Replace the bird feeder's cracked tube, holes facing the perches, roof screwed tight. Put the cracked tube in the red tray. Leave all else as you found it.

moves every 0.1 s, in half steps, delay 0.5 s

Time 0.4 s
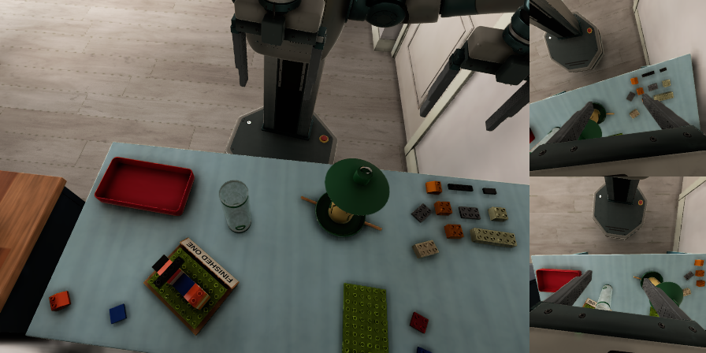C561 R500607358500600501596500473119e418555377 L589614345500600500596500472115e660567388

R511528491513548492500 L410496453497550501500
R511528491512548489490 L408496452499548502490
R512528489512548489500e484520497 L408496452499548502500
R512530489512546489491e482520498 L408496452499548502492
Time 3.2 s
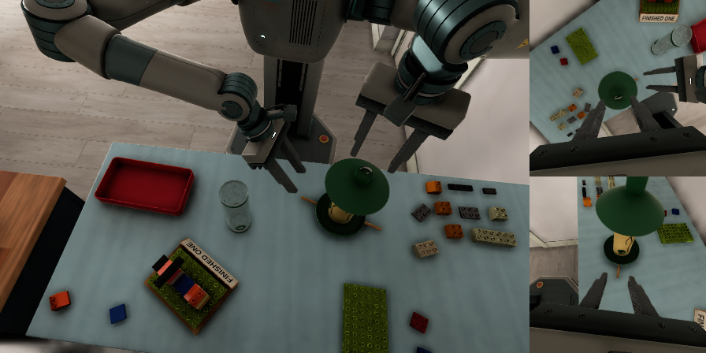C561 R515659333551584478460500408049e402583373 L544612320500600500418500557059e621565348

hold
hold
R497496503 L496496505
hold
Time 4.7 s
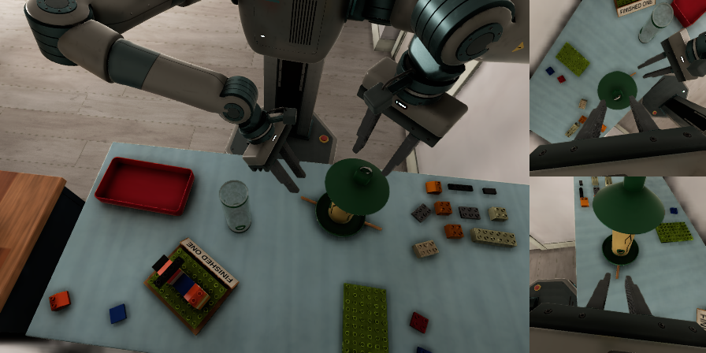C561 R516662333551583477459500409034e403585373 L544614320500600500432500574054e621568347

R521534494 L497538503500516500500
R514524496 L499524504500510500500
L499510504
hold
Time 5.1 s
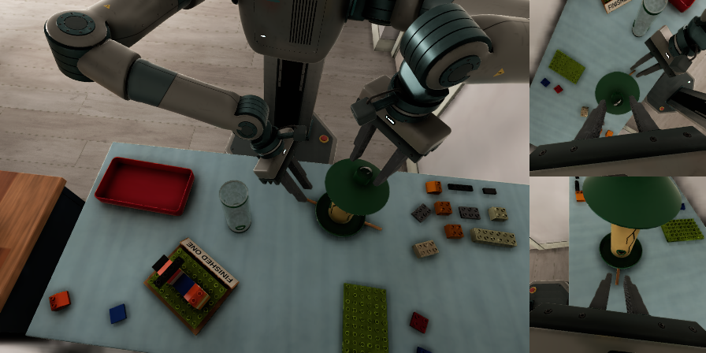C561 R522672330551583478459500409028e409591369 L544623320500600500445500584054e623573346

hold
hold
R499498502500500500472 L497498501498500499460
L499498502498500499460
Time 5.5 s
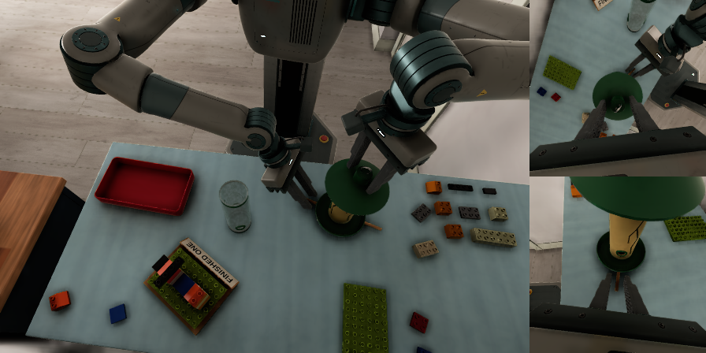C561 R525677328551583477459500409028e413596366 L544629320500600501453499588054e623577345

L499498502500500500461
hold
L499498504500498500500
L497498503500478500500
L497498501500452500500e497492501
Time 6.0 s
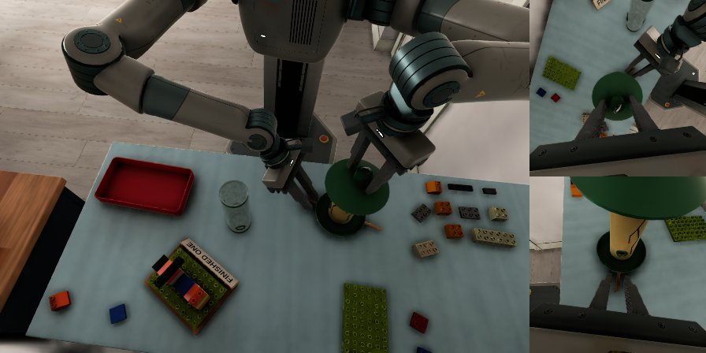C561 R526678328551583477459500409028e414597366 L544630320500600501454499589053e623578345

L497498501500414500500
L497498501500386500500e498480506
L497498501500368500500
L497498501500364500500e498476508
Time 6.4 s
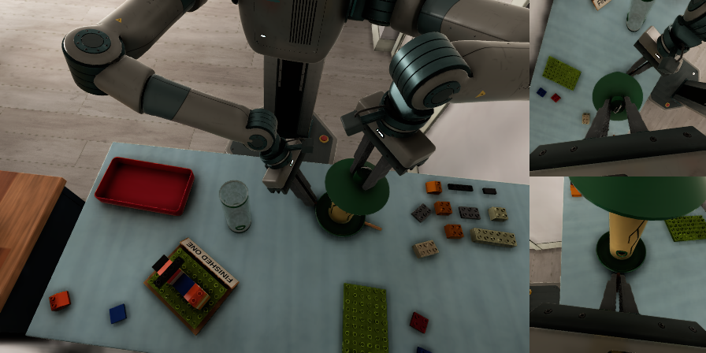C561 R526678328551583477459500409007e414597366 L544630320500600500454500589031e624578345

L497498501500364500500
L497498503500364500500
L497498503500364500500e496478505
L497498503501364498500
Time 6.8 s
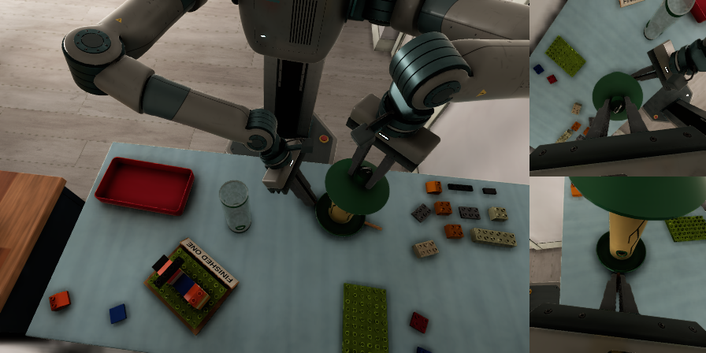C561 R526678328551583478459500409007e414597366 L544630320500600500423500564031e624576346

L497498503501364498500e494474506
L497498503501364498500
L499500504500364500500e494478506
L499500504500364500500
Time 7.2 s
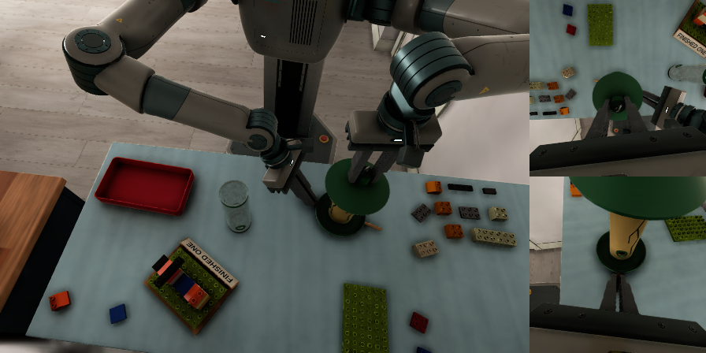C561 R526678328551583477459500409007e414597366 L544630320500600500400500491031e624572347

L499500504500364500500e493472508
L497500503503364499500
L497498503503364499500
L497500501502364501500e489474507
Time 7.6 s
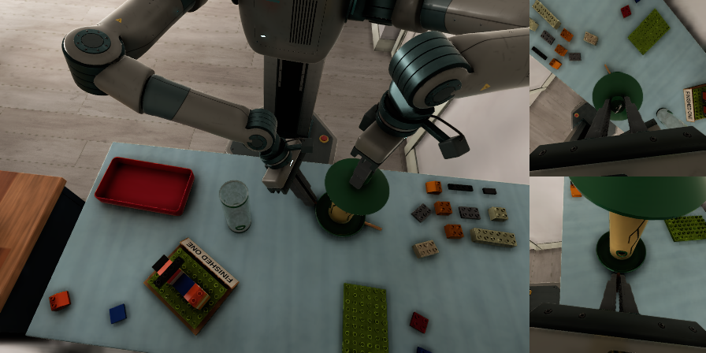C561 R526678328551583477459500409007e414597366 L544630320500600500437500423031e624568349

L497500503502364501500
L497500503502362501500
L497500503502362501500e489472509
L497500503502364501500
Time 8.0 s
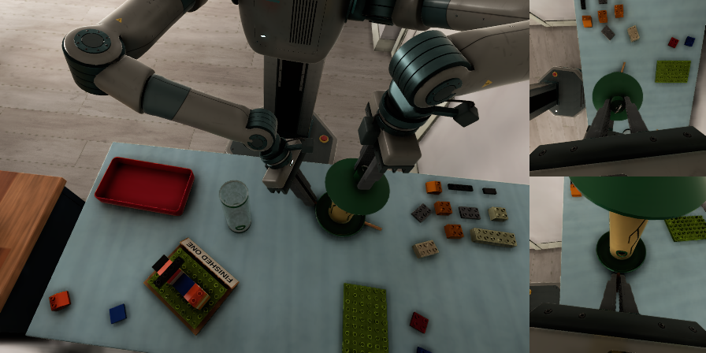C561 R526678328551583477459500409007e414597366 L544630320500600499511499401031e623563351

L497500501502364501500
L497500501500364500500e488470511
L497500501500364500500
L497500503500364500500e485464514
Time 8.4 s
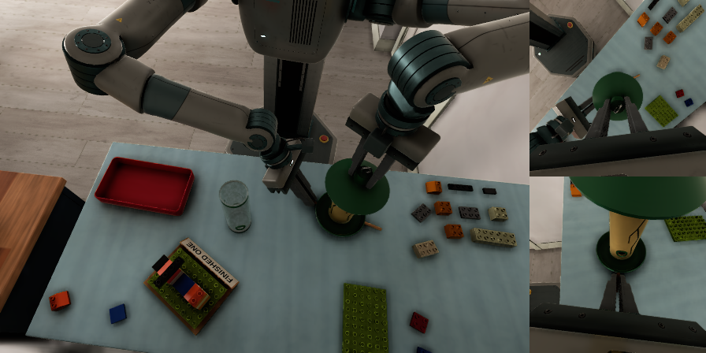C561 R526678328551583477459500409007e414597366 L544630320500600499572499430031e622559353

L497500503500364500500
L497500503500364500500e483462516
L497500503500364500500
L497500503500372500500e478462516
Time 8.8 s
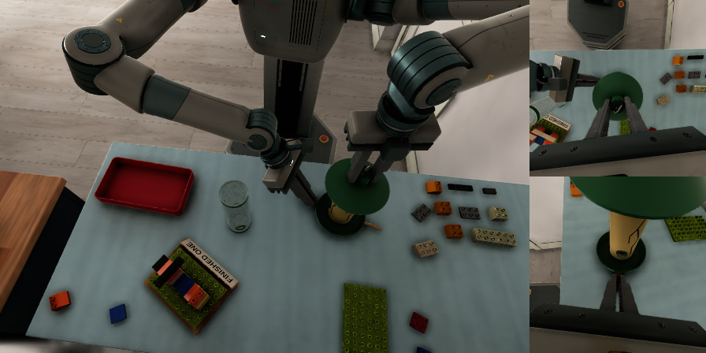C561 R526678328551583477459500409007e414597366 L544630320501600500599499512031e621554355

L497500501500408500500
L499500502500450500500
hold
hold
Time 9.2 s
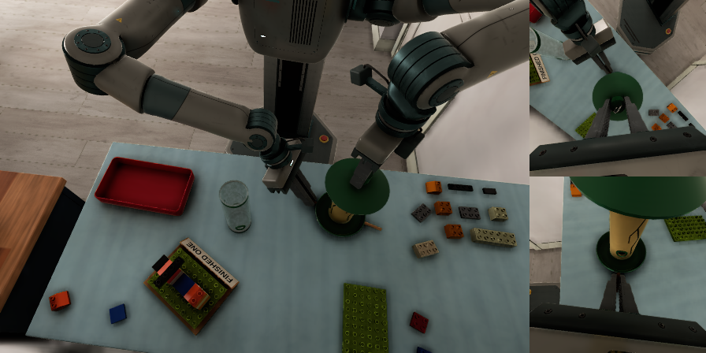C561 R526678328551583477459500409007e414597366 L544630320500600500561500579031e619547358

hold
hold
L497500503500500500510
L497500503500500500509
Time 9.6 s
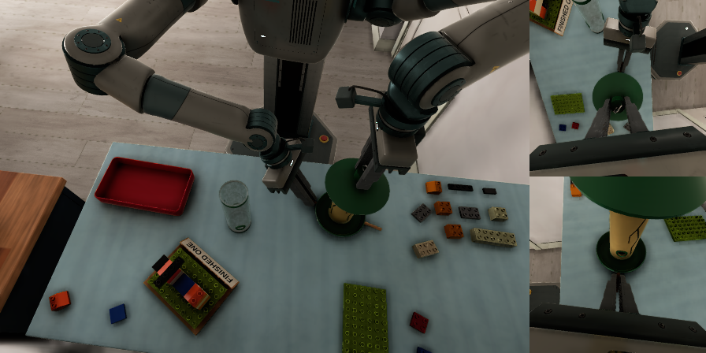C561 R526678328551583477459500409007e414597366 L544630320500600500507500600031e616542360

hold
L499498502
L499498504500526500500e509526484
L499498502500568500500
L499498502500606500500
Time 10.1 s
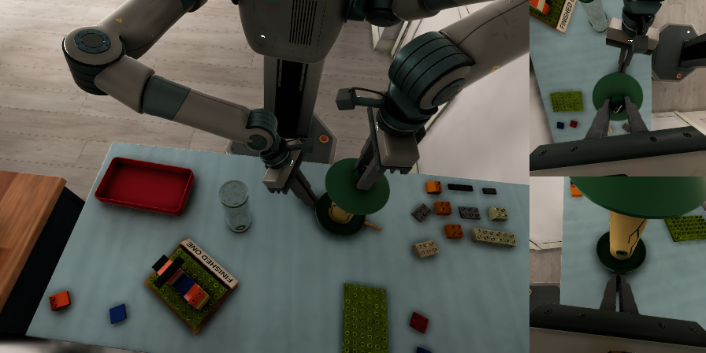C561 R526678328551583478459500409007e414597366 L544630320500600500504500600031e616542360

L499498502498628499500
L499498504498634499500
L499498504500636500500
L499498502500638500500e508538482
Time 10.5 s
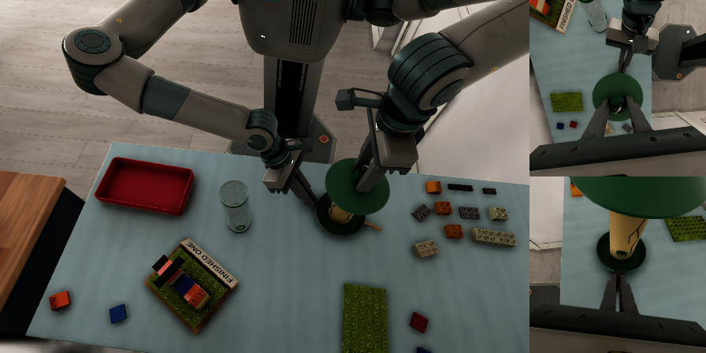C561 R526678328551583478459500409007e414597366 L544630320500600500507500600040e617543360

L499498502500638500500
L499498502500638500500
L499498502500636500500e505530485
L499498502500636500500
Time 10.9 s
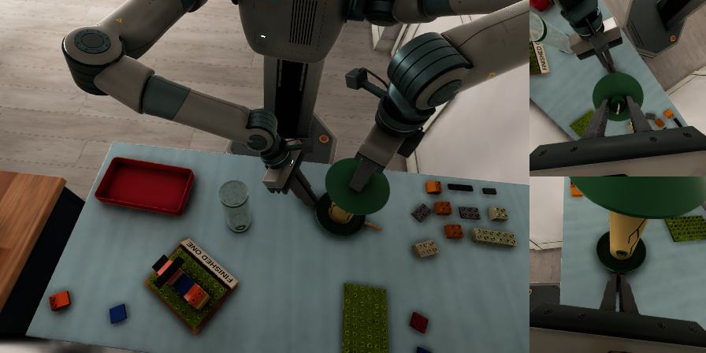C561 R526678328551583478459501409007e414597366 L544630320500600500567500574040e620551356

L497496501500636500500
L499498504500638500500e500530485
L499498502500638500500
L499498504500638500500
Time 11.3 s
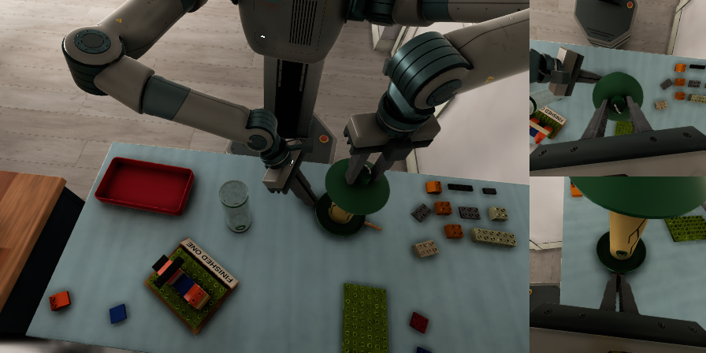C561 R526678328551583478459501409007e414597366 L544630320500600500600500504040e622557353

L497496503500638500500e500526487
L497498501500636500500
L497498501500634500500e499516491
L499498502500632500500e500512494
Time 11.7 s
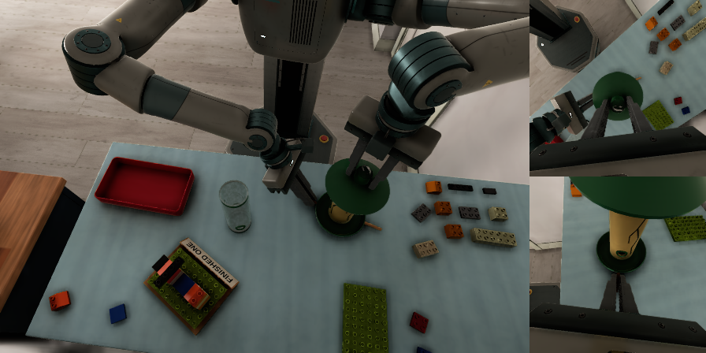C561 R526678328551583478459501409007e414597366 L544630320500600500573500432040e623562351

L499498504499634502500
L499498504499636502500e500518492
L499498504499636502500
L499498502498636499500
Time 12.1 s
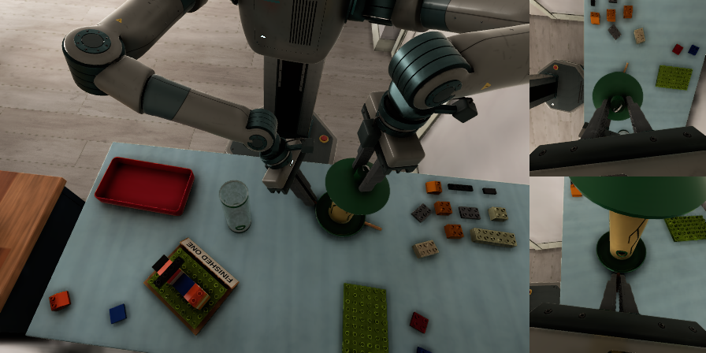C561 R526678328551583478459501409007e414597366 L544630320500600500502500400040e623566349

L499498502498636499500e495526488
L497498501498638499500
L499498502500638500500e495522490
L497498503500638500500
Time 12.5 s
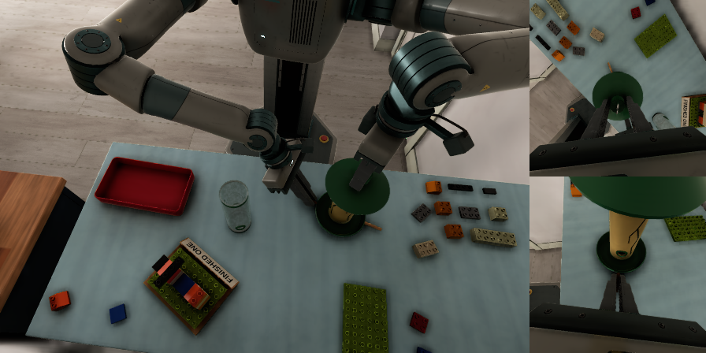C561 R526678328551583478459501409007e414597366 L544630320500600500439500421040e624569348

L499498504500636500500e500518494
L499498504500616500500
L499496502500576500500
L499498502
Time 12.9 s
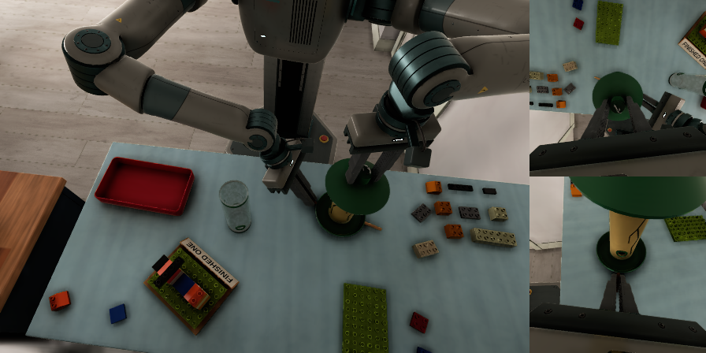C561 R526678328551583478459500409007e414597366 L544630320500600500401500488040e624573347

hold
L499498504500502500460
hold
hold
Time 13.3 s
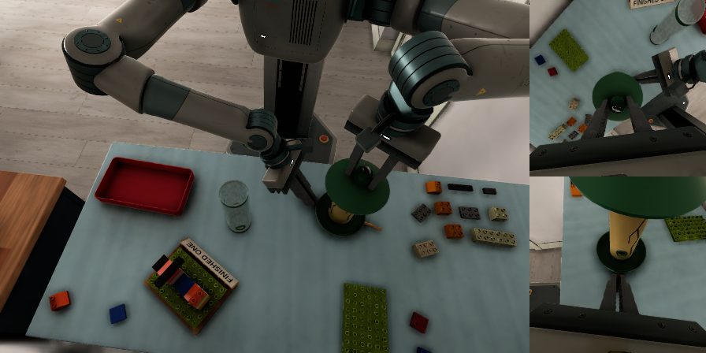C561 R526678328551583478459500409007e414597366 L544630320500600500422500562040e624576346

hold
L497498501500478500500
L497498501500436500500
L497498501500394500500e499484504
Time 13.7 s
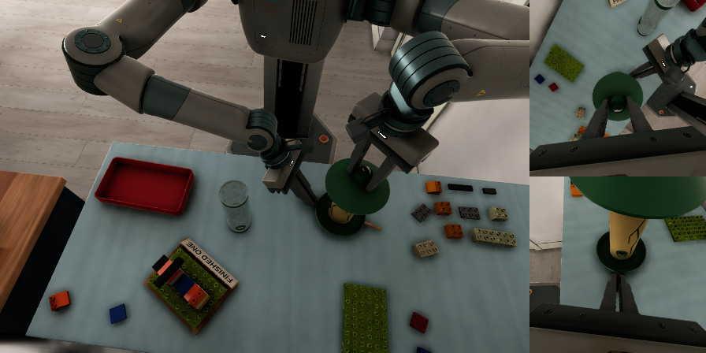C561 R526678328551583478459501409007e414597366 L544630320500600500439500579040e623577346

L497498503500368500500
L499498504500360500500
L499498504500358500500e498476508
L499498504500358500500
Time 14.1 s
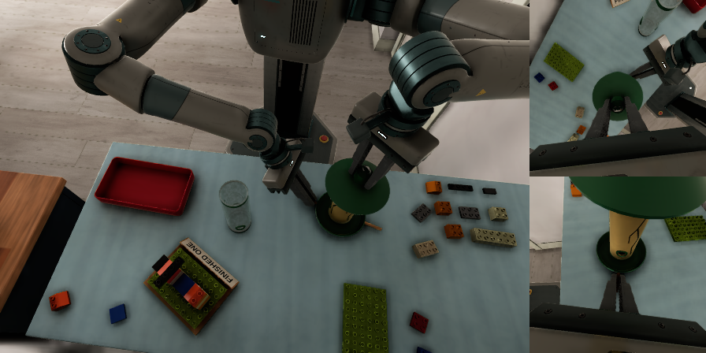C561 R526678328551583478459500409007e414597366 L544630320500600500435500576032e623577346

L497498503500358500500
L497498503500358500500e496476507
L497498501500358500500
L497498503500358500500
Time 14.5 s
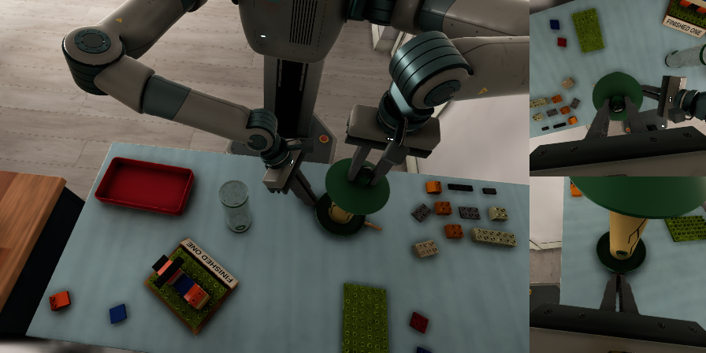C561 R526678328551583477459500409007e414597366 L544630320500600500402500522032e624574347

L497498503500356500500e494476506
L497498503500358500500
L497498503500358500500e493472508
L497498501500358500500
